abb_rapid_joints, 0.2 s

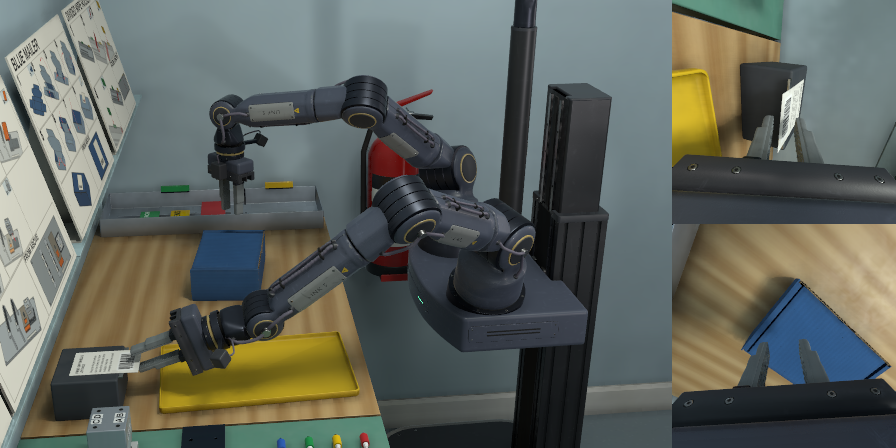R joints -42 65 -80 69 -135 -82 118, 575 -180 927, 1 0 -100, -63 78 -1, 34. L joints 32 53 19 78 -27 -21 -105, 745 372 861, 95 -1 -31, 31 0 95, 24. Torso joints 438. Base. Camera 585 1734 1641, -12 -92 -37, -99 13 0
T_ROB_R: MoveAbsJ [-42.2,64.7,-79.8,68.9,-135.4,-81.6,118.0], vmax, fine, tool0;
T_ROB_R: g_MoveTo 34.5;
T_ROB_L: MoveAbsJ [32.2,53.4,18.5,78.3,-27.0,-21.5,-104.7], vmax, fine, tool0;
T_ROB_L: g_MoveTo 24.4;
Set_torso [438.1];
Set_base [0.0,0.0,0.0];

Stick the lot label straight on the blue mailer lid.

T_ROB_L: g_MoveTo 0.4;
Set_base [-0.1,0.0,0.0];
